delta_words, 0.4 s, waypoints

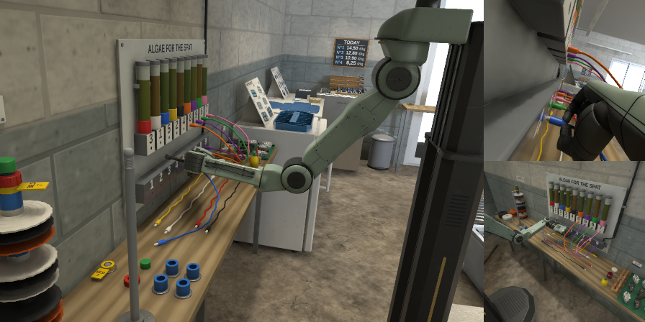R -169 527 1458, -24 78 58, 33 -49 81, 0, tips 20 46 128, 25 65 131, 8 54 76, -14 51 68. Camera 1400, 2 31 95, 100 -5 0

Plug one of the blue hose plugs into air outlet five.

R left 18 up 1 near 3 tipaway 0t506524484i506476483m500500500r500500500
